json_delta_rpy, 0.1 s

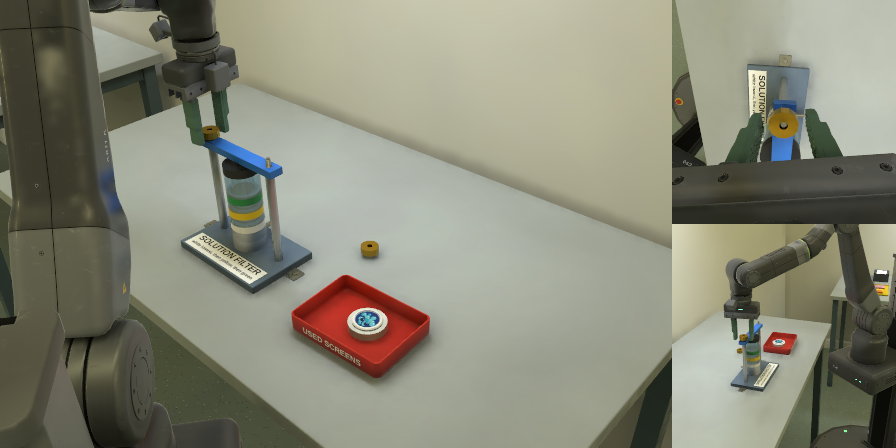R 577 -120 196, 0 0 -100, 72 -70 0, 44. Camera -444 -193 668, 83 -10 -55, -14 -99 -4

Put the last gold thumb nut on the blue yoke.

{"arm": {"position": {"x": 0.5, "y": -0.2, "z": 9.1}, "rotation": {"roll": 0.0, "pitch": 0.1, "yaw": 3.0}}}
